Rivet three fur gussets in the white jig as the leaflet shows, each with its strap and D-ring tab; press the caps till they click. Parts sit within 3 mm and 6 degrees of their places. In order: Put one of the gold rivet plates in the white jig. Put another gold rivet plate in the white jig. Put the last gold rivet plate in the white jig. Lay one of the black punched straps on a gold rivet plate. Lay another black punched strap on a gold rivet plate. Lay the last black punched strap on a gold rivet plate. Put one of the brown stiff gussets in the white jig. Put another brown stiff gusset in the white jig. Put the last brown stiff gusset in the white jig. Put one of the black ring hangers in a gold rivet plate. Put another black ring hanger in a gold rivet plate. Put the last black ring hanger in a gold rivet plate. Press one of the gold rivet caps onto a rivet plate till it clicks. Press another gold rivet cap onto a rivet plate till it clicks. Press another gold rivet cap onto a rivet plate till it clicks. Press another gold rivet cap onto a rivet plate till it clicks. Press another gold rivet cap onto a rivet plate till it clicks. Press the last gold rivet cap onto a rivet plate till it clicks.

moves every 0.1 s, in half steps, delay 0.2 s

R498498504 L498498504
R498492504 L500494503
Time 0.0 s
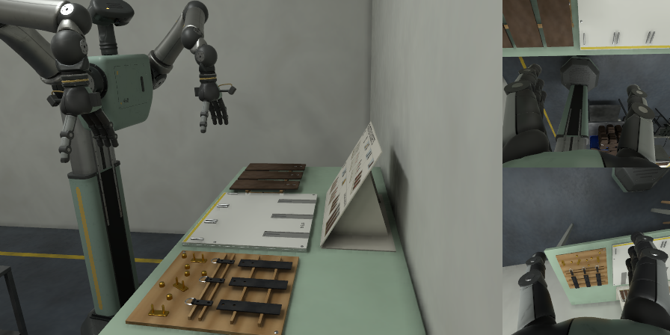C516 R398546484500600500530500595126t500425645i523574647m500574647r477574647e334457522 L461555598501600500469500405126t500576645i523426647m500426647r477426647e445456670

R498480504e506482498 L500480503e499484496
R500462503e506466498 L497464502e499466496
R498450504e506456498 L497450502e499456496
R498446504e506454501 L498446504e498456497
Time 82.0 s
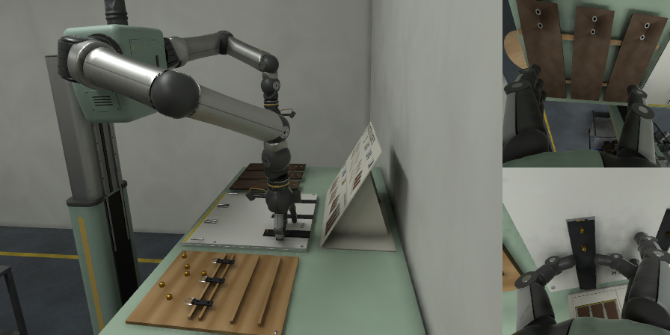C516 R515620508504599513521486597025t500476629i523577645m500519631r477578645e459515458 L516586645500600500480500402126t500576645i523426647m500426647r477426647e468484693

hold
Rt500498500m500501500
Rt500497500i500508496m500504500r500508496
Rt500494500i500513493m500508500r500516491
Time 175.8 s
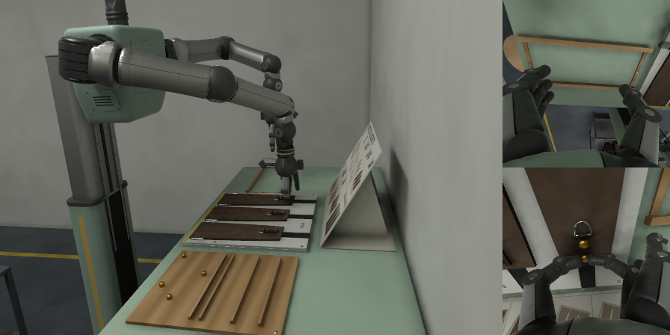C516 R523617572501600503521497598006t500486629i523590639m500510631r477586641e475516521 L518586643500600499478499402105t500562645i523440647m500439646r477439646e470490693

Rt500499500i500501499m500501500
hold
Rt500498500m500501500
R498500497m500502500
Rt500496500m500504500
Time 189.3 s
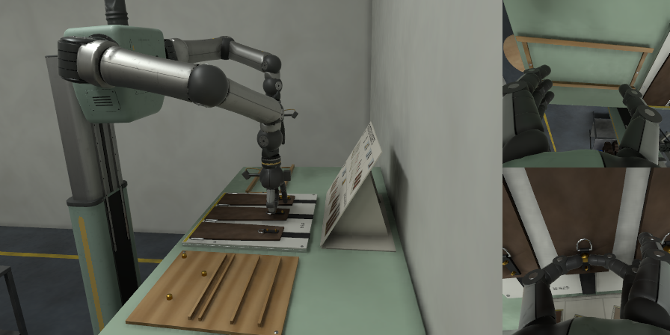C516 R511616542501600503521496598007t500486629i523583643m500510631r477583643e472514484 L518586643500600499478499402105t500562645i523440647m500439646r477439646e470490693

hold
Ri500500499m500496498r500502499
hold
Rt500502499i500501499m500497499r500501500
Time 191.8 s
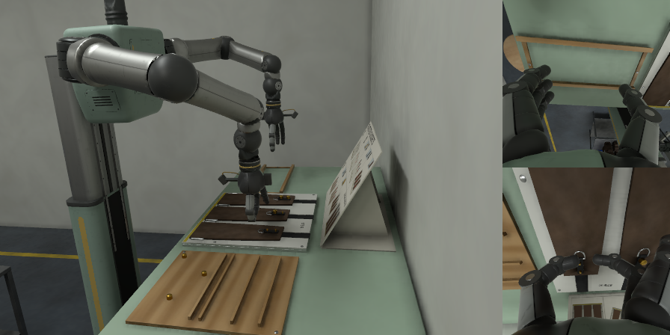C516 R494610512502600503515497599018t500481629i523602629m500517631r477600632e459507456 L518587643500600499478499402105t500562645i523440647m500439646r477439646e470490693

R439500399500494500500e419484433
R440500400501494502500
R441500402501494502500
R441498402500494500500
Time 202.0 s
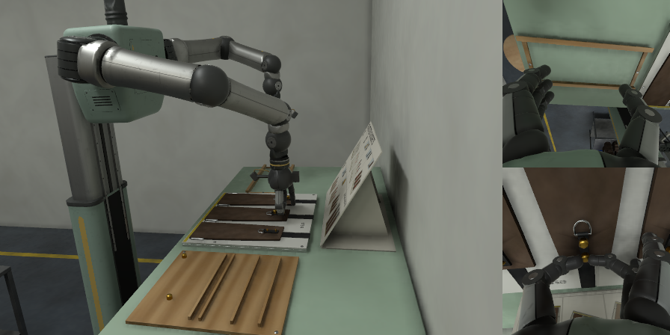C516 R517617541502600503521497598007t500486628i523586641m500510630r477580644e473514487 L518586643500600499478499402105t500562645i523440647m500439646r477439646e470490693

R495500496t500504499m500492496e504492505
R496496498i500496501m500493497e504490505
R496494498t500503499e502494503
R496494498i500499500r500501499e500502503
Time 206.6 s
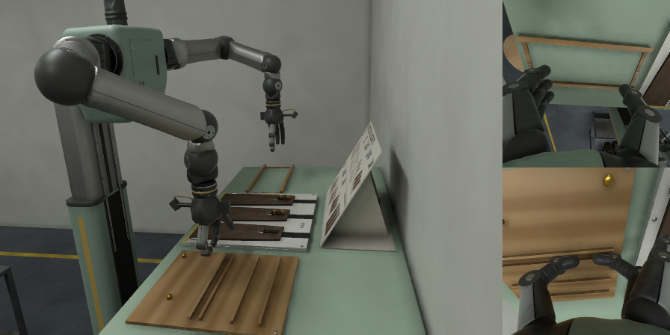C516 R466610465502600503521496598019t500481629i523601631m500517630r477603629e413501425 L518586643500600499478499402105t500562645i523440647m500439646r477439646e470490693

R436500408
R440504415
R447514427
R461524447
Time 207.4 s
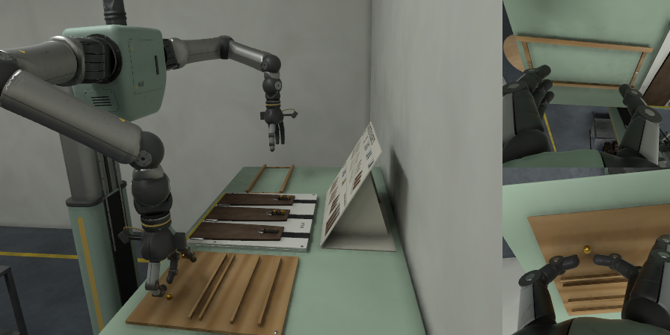C516 R449616438501600503521496598019t500481629i523601631m500517630r477603629e388500423 L518586642500600499478499402105t500562645i523440647m500439646r477439646e470490693

hold
hold
hold
hold
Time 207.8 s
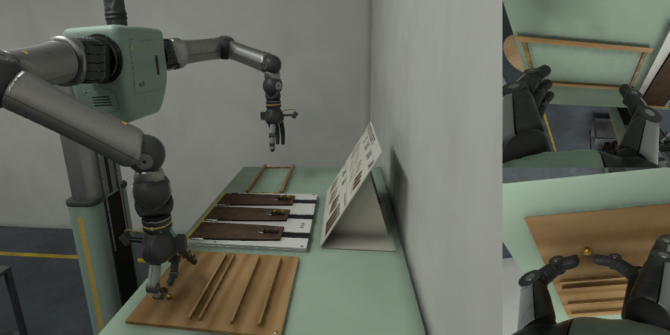C516 R449617438501600503521497598019t500481629i523601631m500517630r477603629e389500423 L518586643500600499478499402105t500562645i523440647m500439646r477439646e470490693

R500498503
R501498504
R500498503
hold
hold
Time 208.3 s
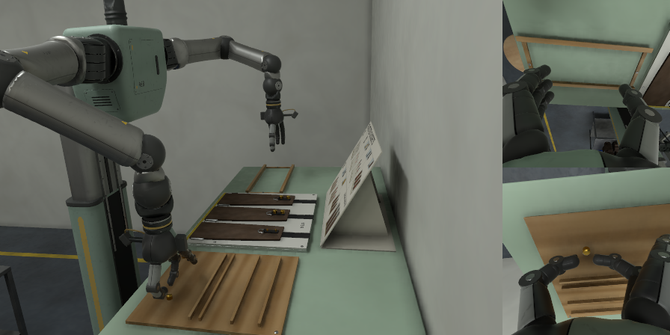C516 R449617439501600503521497598019t500481629i523601631m500517630r477603629e389501423 L518586642500600499478499402105t500562645i523440647m500439646r477439646e470490693

R498508501
R500518503500498500500
R500520503
R498518501
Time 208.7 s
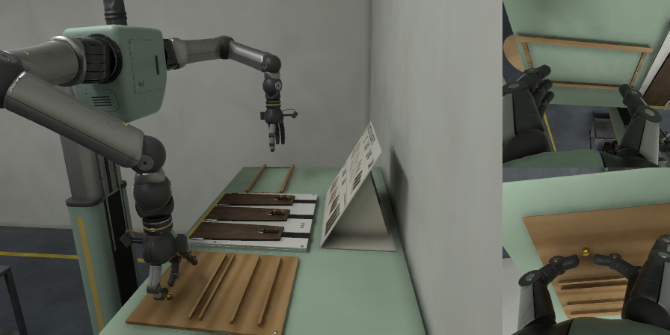C516 R449618439501600503521497598019t500481629i523601631m500517630r477603629e390501423 L518586643500600499478499402105t500562645i523440647m500439646r477439646e470490693

R498510501
hold
hold
Rt500502500i500502498m500499501
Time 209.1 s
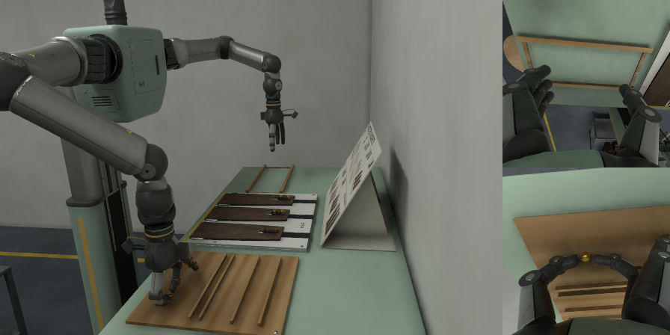C516 R449621439501600503520497598019t500481629i523601631m500517630r477603629e392502423 L518586642500600499478499402105t500562645i523440647m500439646r477439646e470490693

Rt500505500m500496501
Rt500505500m500495500
Rt500504500i500502498m500495500
Rt500504500m500495500
Rm500495500
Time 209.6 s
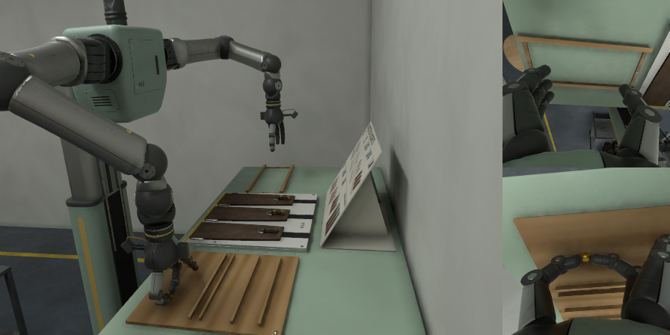C516 R449621439501600503521497598011t500485629i523600631m500513631r477603629e392502423 L518586643500600499478499402105t500562645i523440647m500439646r477439646e470490693

Rt500499499m500498499
Rt500501498i500501499m500496497r500496503
R497498500i500498502r500494505
R497486500t500503498i500496503m500496498r500494505
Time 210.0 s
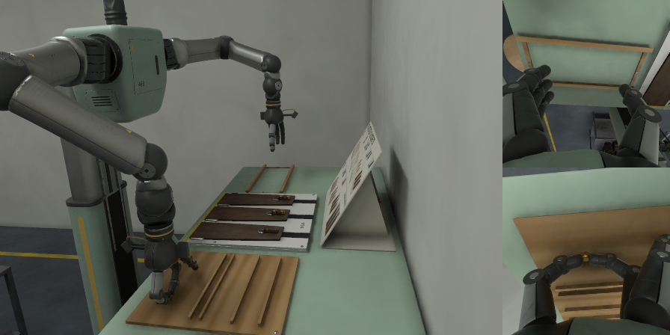C516 R449621439501600503521497598007t500486629i523600632m500511631r477603629e392502423 L518586643500600499478499402105t500562645i523440647m500439646r477439646e470490693

R498472501i500496503r500494505
R501460504r500494505
R505456511i500496503r500493505
R517462523t500503499i500495503
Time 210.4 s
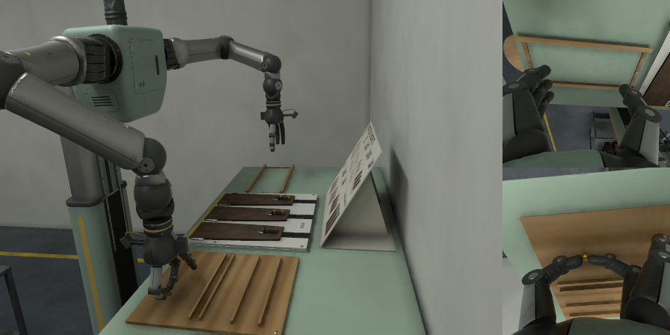C516 R449616439501600503520497598007t500486629i523595635m500510630r477594636e389501423 L518586642500600499478499402105t500562645i523440647m500439646r477439646e470490693

R529476536
R544488554i500497502r500497502e559498499
R555494572i500496502e578498502
R565496582e593504509
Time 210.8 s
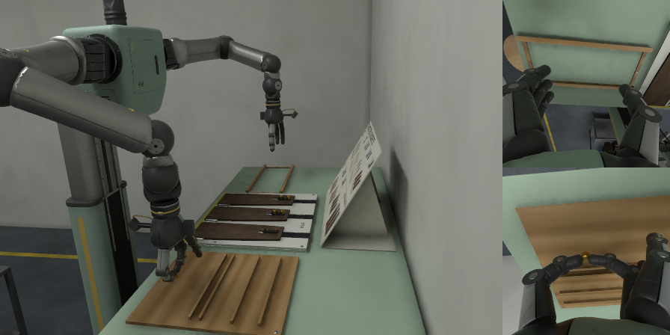C516 R455611447501600503521497598007t500486629i523590639m500510631r477589639e395500423 L518586642500600499478499402105t500562645i523440647m500439646r477439646e470489693

R565498586500500500500e602508517
R568498589e604508523
R568498589e605510532
R568498589e603510539
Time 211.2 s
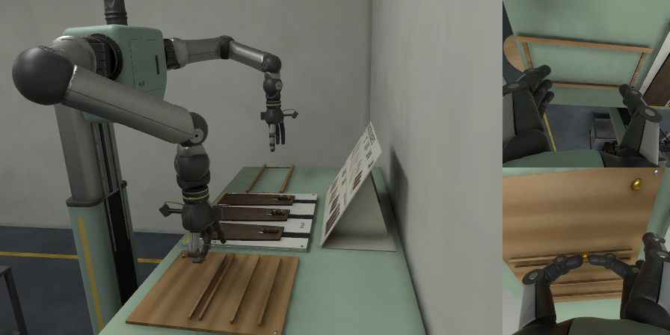C516 R468610463501600503520497598007t500486629i523586640m500510631r477588640e410501425 L518586643500600499478499402105t500562645i523440647m500439646r477439646e470489693

R569498588e601512547
R567498585502502499500e592512552
R565498586e590510558
R566498588500500497500
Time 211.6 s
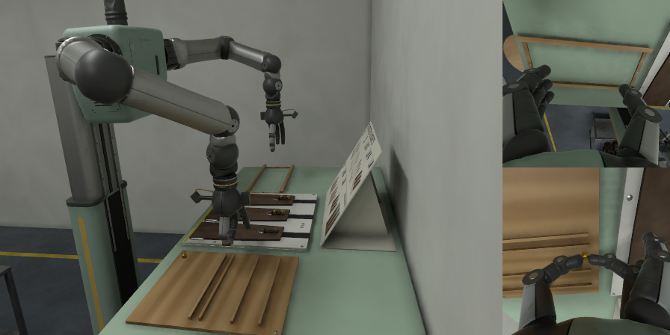C516 R485610484501600503521497598007t500486629i523586640m500510631r477587641e437503436 L518586643500600499478499402105t500562645i523440647m500439646r477439646e470490693

R568498586
R565500582
R556504573
R535512548
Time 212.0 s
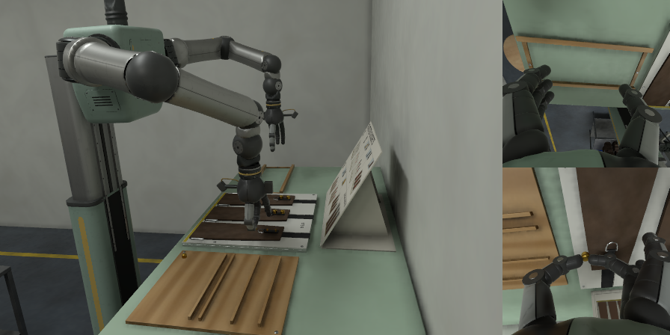C516 R498610501502600503521496598007t500486629i523586640m500510631r477587641e451505447 L518586643500600499478499402105t500562645i523440647m500439646r477439646e470490693

R513520518
R502514503
hold
hold
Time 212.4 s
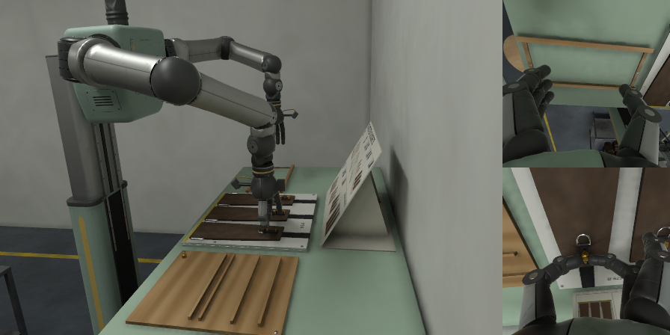C516 R504613510502600503521496598007t500486629i523586640m500510631r477587641e460509457 L518587643500600499478499402105t500562645i523440647m500439646r477439646e470490693

hold
hold
hold
hold
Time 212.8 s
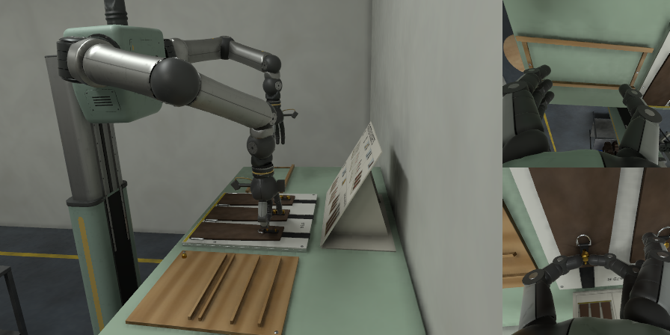C516 R504613510502600504521496598007t500486629i523586640m500510631r477587641e460509458 L518586643500600499478499402105t500562645i523440647m500439646r477439646e470490693

R495500496
hold
hold
R499498498
hold
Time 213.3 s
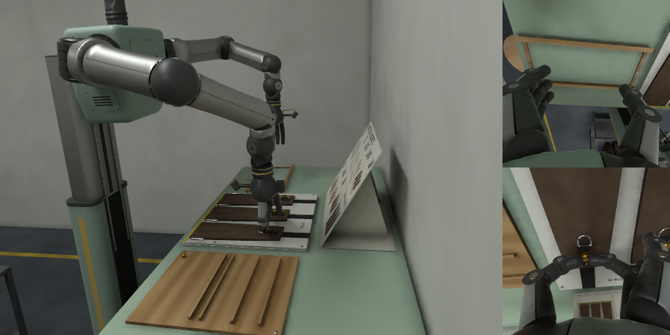C516 R504614510502600504521496598007t500486629i523586640m500510631r477587641e460509457 L518586643500600499478499402105t500562645i523440647m500439646r477439646e470490693

R499500498
R499504498498500501500
R499506498
R499506498
R496504498
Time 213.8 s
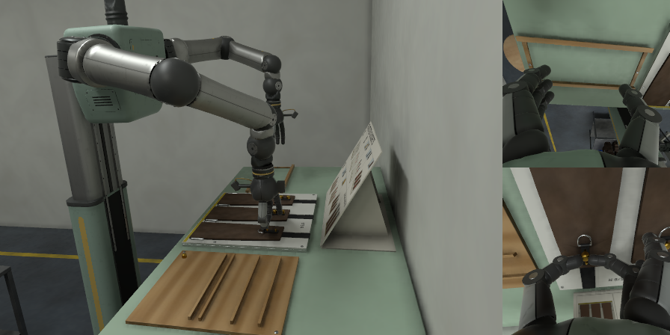C516 R504614510502600503521497598007t500486629i523586640m500510631r477587641e460509458 L518586643500600499478499402105t500562645i523440647m500439646r477439646e470490693

R496504498
R499506498
R499506498
hold
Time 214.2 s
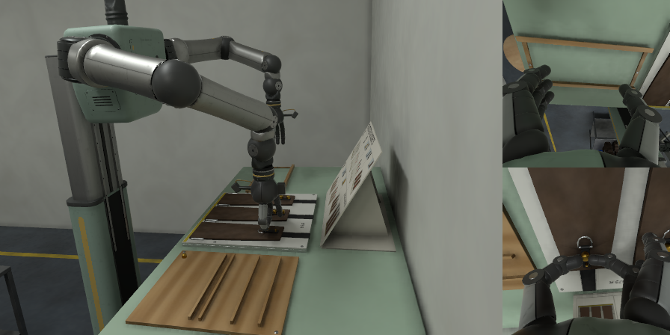C516 R504616510502600503521497598007t500486629i523586640m500510631r477587641e460510458 L518586643500600499478499402105t500562645i523440647m500439646r477439646e470490693

hold
hold
R497502500t500504497m500493496
R497506500t500506496i500497502m500490494r500498501
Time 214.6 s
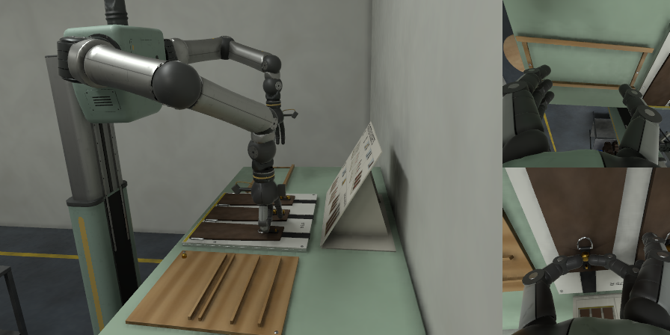C516 R504617510502600503521497598007t500486629i523586640m500510631r477587641e460511459 L518586643500600499478499402105t500562645i523440647m500439646r477439646e470490693

R497510500i500495503r500497502
R496512498i500494503m500490495r500496502
Ri500495503r500496502
Ri500495502
